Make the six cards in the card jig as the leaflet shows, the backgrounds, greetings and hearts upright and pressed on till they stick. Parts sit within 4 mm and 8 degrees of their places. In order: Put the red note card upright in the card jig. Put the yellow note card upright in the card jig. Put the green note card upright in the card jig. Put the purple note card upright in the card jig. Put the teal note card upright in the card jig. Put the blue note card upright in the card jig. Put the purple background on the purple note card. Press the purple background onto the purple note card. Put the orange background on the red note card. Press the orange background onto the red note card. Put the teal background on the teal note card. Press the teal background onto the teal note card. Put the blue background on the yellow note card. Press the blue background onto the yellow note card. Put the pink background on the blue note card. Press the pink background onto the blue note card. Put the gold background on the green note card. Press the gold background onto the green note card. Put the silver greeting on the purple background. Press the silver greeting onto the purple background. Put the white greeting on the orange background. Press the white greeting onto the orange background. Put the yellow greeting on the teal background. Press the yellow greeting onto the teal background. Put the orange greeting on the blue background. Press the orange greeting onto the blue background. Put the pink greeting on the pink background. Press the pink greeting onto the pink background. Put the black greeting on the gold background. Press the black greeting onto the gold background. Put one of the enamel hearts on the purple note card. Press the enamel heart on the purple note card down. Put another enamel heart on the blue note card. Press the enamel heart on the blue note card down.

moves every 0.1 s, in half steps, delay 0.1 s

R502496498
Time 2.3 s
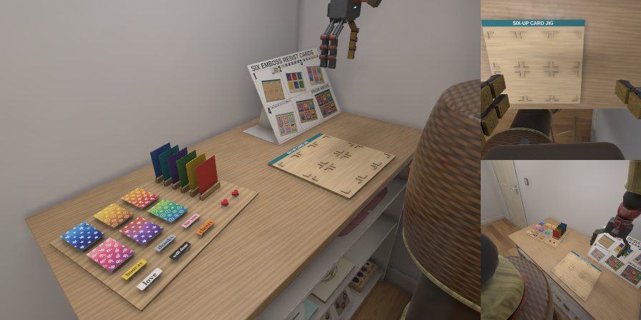C530 R573552478500600499568500573132e603408411

B500503500
B498511500
B496521500
B495532500
B494541500
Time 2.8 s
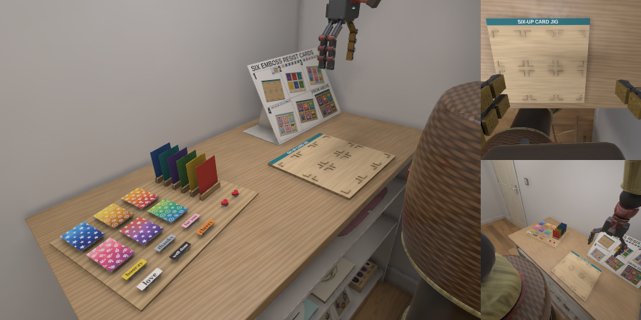C530 R569552471500600499568501573132e598407403

B492548500
R500498498 B491553500
B491555501
B491556501
B491554500
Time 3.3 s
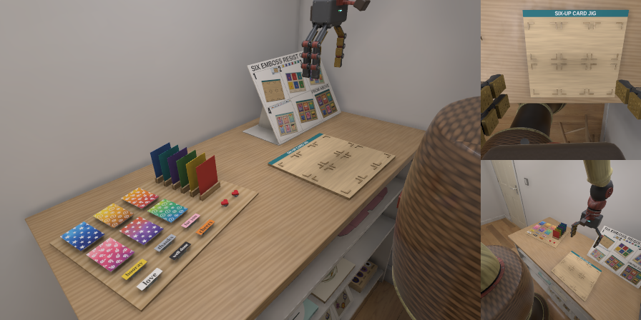C530 R552552447500600499568500573132e582408380

B492550500
B493543500
B494535500
B496526500
B498515500
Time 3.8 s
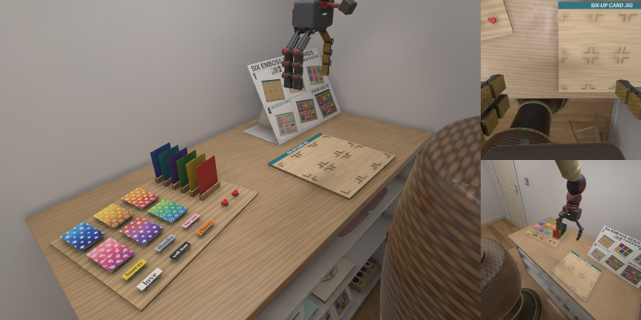C530 R540552429501600500568500573132e570408363

hold
hold
hold
hold
hold
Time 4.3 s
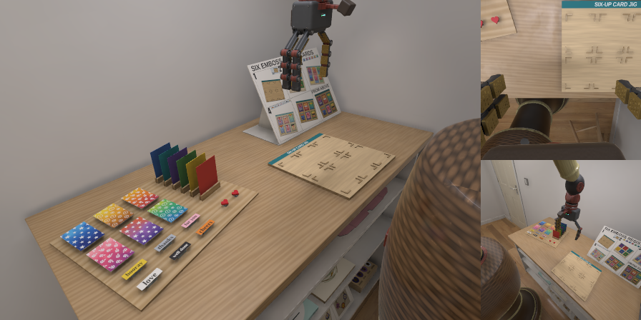C530 R540553429500600499568500573132e569408361

hold
hold
hold
hold
R484512493511500506460
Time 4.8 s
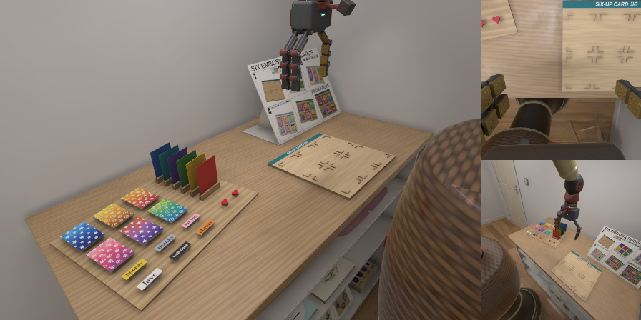C530 R540552428500600499568500573132e569408361

R465530486522500510460
R454540480529498515460
R447542479532498519500
R447544479532498521500
R448544481531498523500
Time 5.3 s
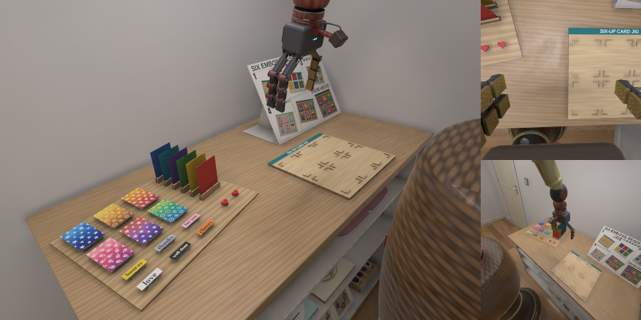C530 R528563424488596524568491573127e566410357

R448544481531496523460
R448544481531496525500
R447544477529496525500
R446542473527496528500
R448542473525496528500
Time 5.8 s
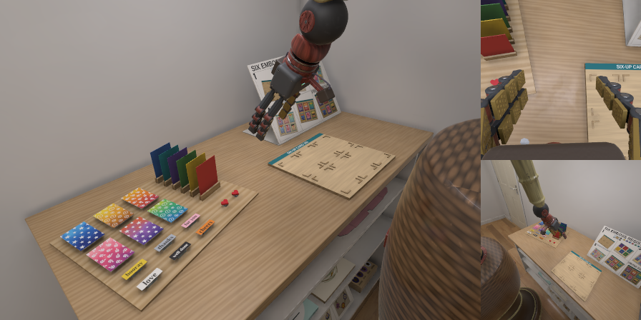C530 R514576420467582547569487571087e558421358

R450542472525494528500
R452542472524494530500
R454542472522492531500
R456540471520488531500
R460538473518486531500
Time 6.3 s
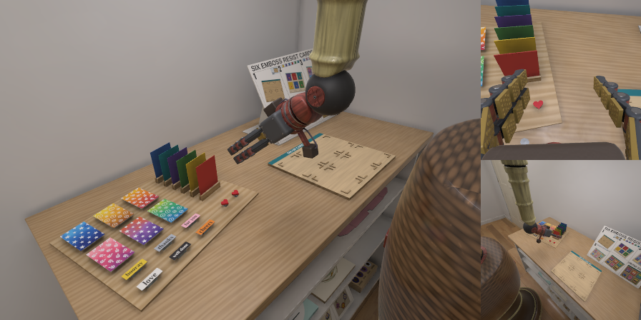C530 R500588413446560559568490573087e546443364

R461536477514484532500
R462536481512482532500
R461538485512482532500
R461540489512482530500
R463540499511488525500
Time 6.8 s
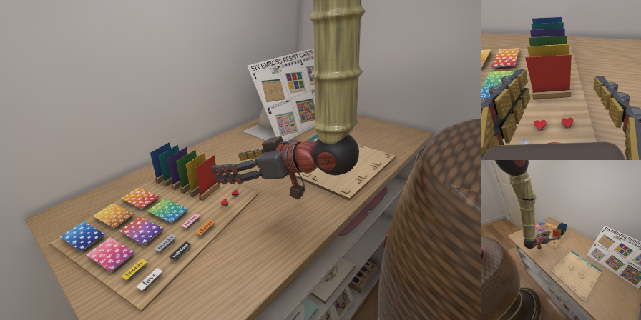C530 R489598408424534555558499581087e541470372

R467536506509492517500
R480522504
R496506499501498504500
hold
R504496499500500500500
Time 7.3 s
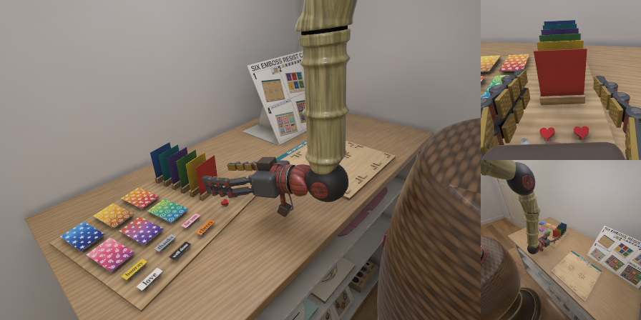C530 R484604409420526554556500583087e539482373

R499498504
R482502513
R466506525
R464508525
R473506519498500500500
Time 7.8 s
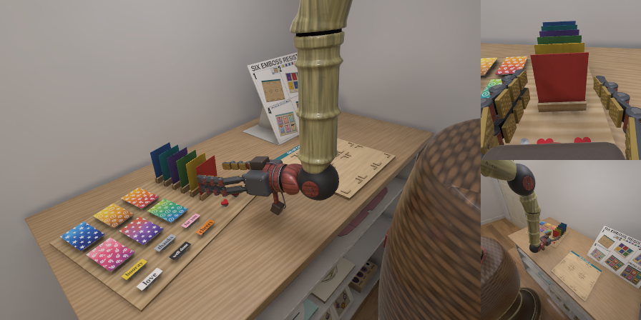C530 R478606413420526554556500583087e537483374

R486500511
hold
hold
hold
hold
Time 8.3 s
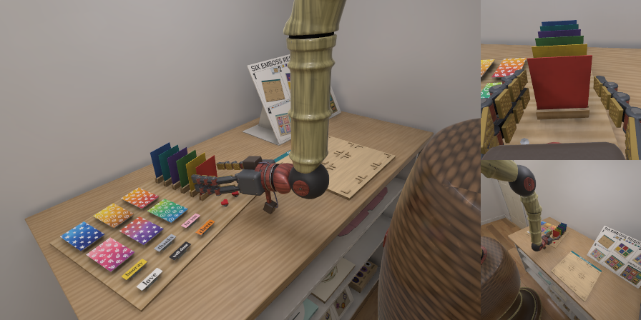C530 R476606415420526554556501583087e536484374

R502496500
R504494499
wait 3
R502498500500500500488
hold
hold
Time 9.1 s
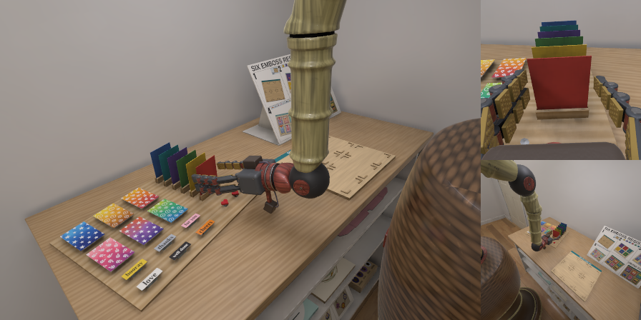C530 R477606415420526554556501583086e536483374

hold
hold
hold
R502484500500500500497
R502464502
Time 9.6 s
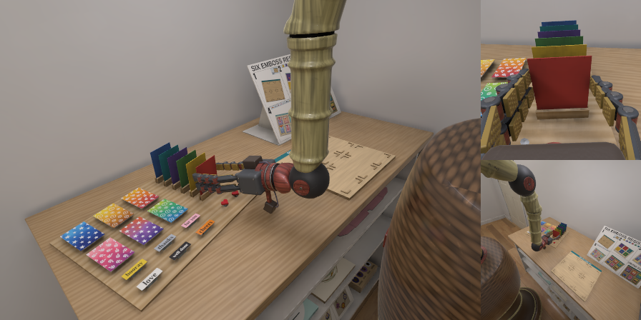C530 R477605415420526554556501583076e536482374

R509444504499502496500
R518430511496504491500
R535438522493508483500
R553462535491512475500
R564486541491516471500
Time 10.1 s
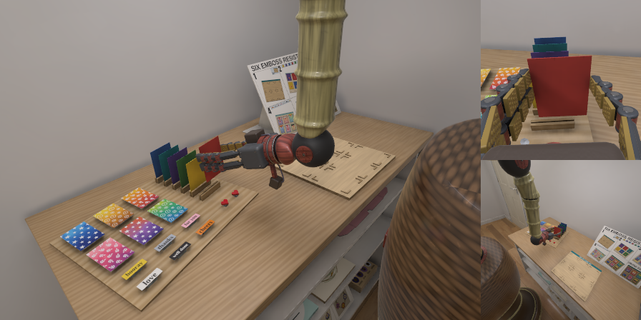C530 R483592419427538556560497580076e542461371

R569500544488518470500
R567504543488518470500
R567504543488518470500
R568504540486516470500
R571502544484516470500
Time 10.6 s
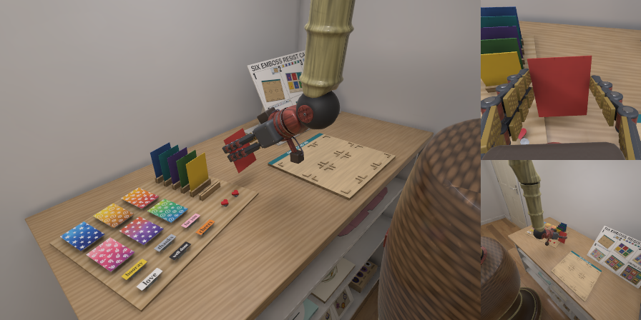C530 R501593430449562560569487571076e548447372

R573504546482514469500
R575504545478510469500
R578504547477508472500
R580504548475508474500
R582504548473508474500
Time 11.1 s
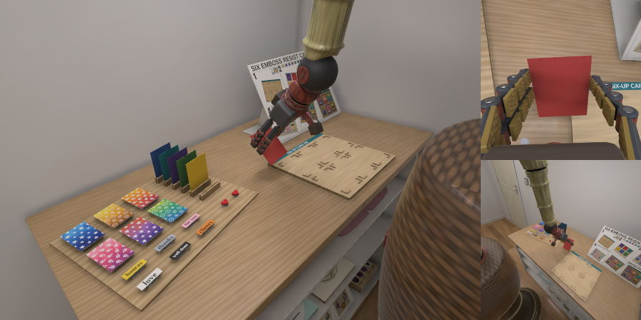C530 R521595443473583550571482568076e557439377

R582504548471506477500
R580504548470504479500
R582504548468504479500
R586504549468504481500
R589504551467504486500
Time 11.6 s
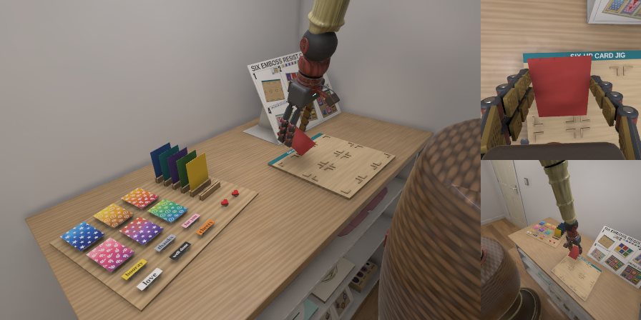C530 R542596456491597525571488570076e565439388

R582514546467504486500
R573532542465504488500
R554550529474502491500
R529560515489500496500
R509548502498500498500
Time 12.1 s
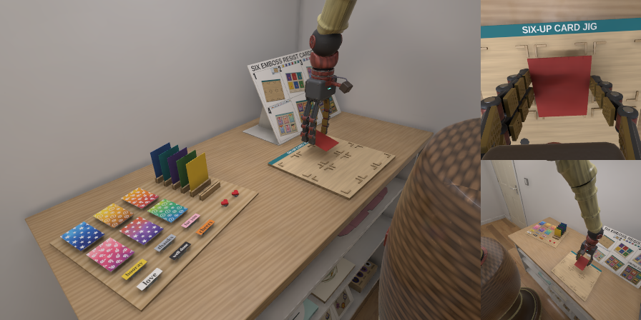C530 R558607466500600499571501570076e571453403

R501522496
hold
hold
hold
hold
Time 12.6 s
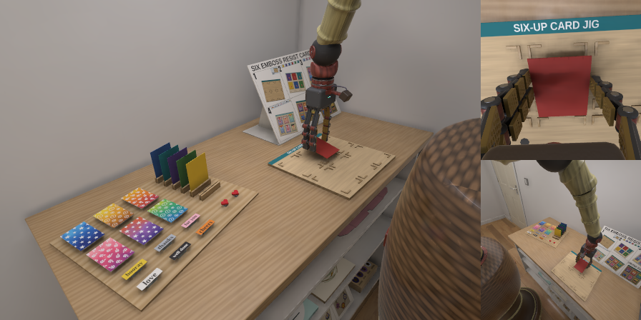C530 R558610465500600500571500570076e571456404

hold
R497496496
hold
hold
hold
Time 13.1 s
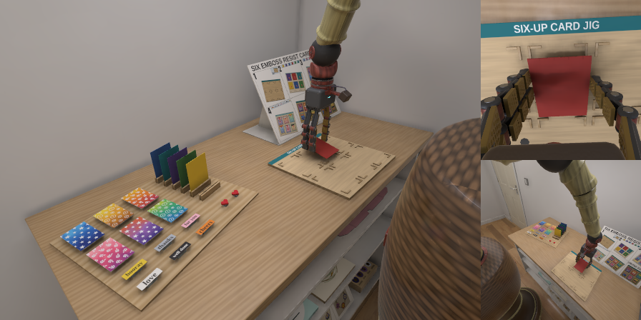C530 R558610465500600500571500570076e571456404

R498508498
R494518499
R494518499500500498500
R498510498
R501506496
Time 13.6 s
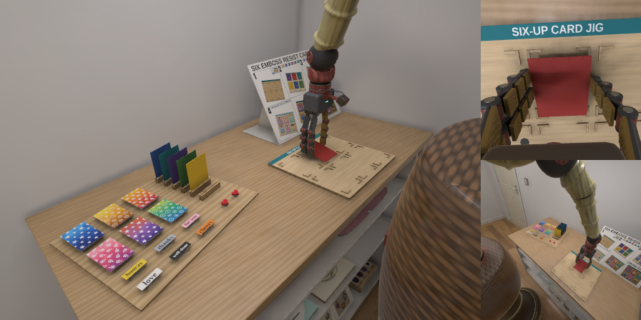C530 R557614466501600499571500570076e570459406

R503504493
R501508496
R500510498
R500508498
hold
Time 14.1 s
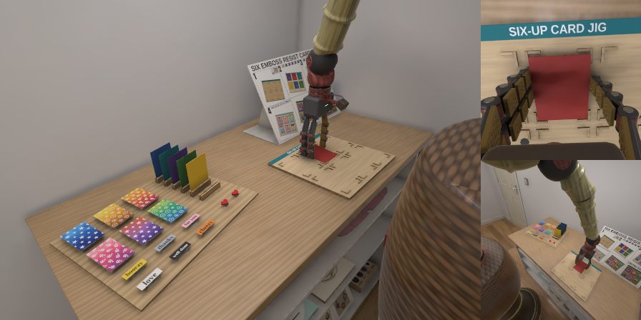C530 R557617466501600499571500570076e570462406

hold
hold
hold
hold
R501494496
hold
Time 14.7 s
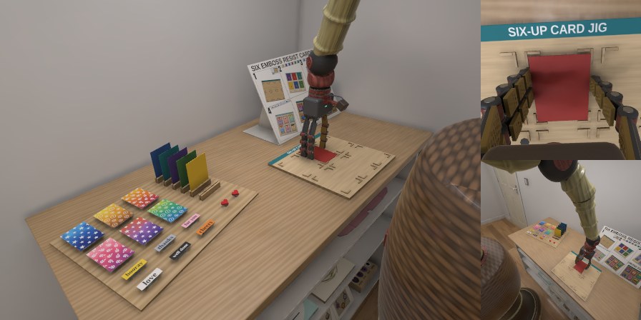C530 R557617466501600500571500570076e570461406

hold
hold
R501496496500500500510
hold
hold
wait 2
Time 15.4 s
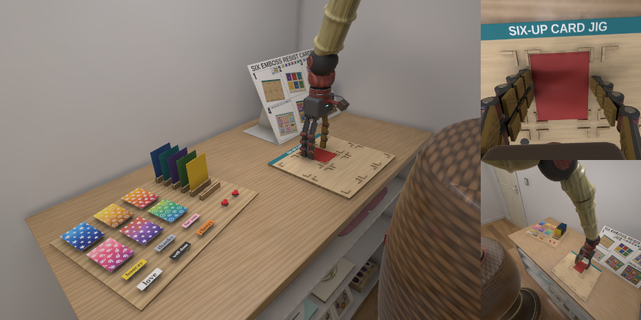C530 R557617465501600500571500570084e570461406

hold
hold
hold
R497462496506500501500
R492430491513500504500
R474420478521498506500
